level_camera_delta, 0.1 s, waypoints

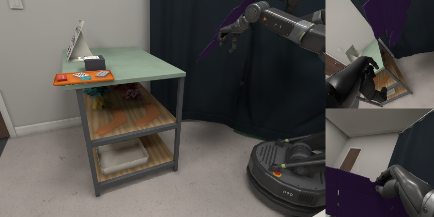R 546 -97 1332, -86 49 15, -42 -84 34, 0, tips 15 41 123, 24 53 125, 7 53 126, -10 43 56, -22 42 51. L 313 150 982, -12 96 24, 43 26 -86, 40, tips 15 -9 116, 15 -84 117, 6 -43 74, -10 -40 66, -21 -39 60. Base. Camera 1148, 1 44 90, 100 -2 0

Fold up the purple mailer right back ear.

R500492500501500504500t502531484i496486494m498483489r500499501l501499501 L500501500500500500499t500500500i500501500m500500499r500500500l500500500 B500500500
